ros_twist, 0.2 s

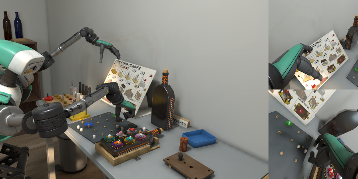R 652 -133 59, 1 0 -100, 89 45 1, 11, tips 18 29 107, 17 65 108, 7 44 74, -10 40 66, -21 39 60. L 666 265 296, 20 -31 -93, -98 -4 -19, 96, tips 15 12 123, 21 -106 124, 4 -106 125, -13 -107 122, -28 -104 102. Base. Camera 354 -1146 555, 31 90 -30, 95 -31 4

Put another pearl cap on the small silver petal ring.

right_twist: {linear: {x: -0.011, y: 0.018, z: -0.101}, angular: {x: 0.00, y: 0.03, z: 0.20}}
right_gripper: {position: 0.011}
right_thumb: {thumb_x: 0.000, thumb_y: 0.000, thumb_z: 0.000}
right_index: {index_x: 0.000, index_y: 0.000, index_z: 0.000}
right_middle: {middle_x: 0.000, middle_y: 0.000, middle_z: 0.000}
right_ring: {ring_x: 0.000, ring_y: 0.000, ring_z: 0.000}
right_little: {little_x: 0.000, little_y: 0.000, little_z: 0.000}
left_twist: {linear: {x: 0.000, y: 0.000, z: 0.000}, angular: {x: 0.00, y: 0.00, z: 0.00}}
left_gripper: {position: 0.096}
left_thumb: {thumb_x: 0.000, thumb_y: 0.000, thumb_z: 0.000}
left_index: {index_x: 0.000, index_y: 0.000, index_z: 0.000}
left_middle: {middle_x: 0.000, middle_y: 0.000, middle_z: 0.000}
left_ring: {ring_x: 0.000, ring_y: 0.000, ring_z: 0.000}
left_little: {little_x: 0.000, little_y: 0.000, little_z: 0.000}
cmd_vel: {linear: {x: 0.000, y: 0.000}, angular: {z: 0.00}}
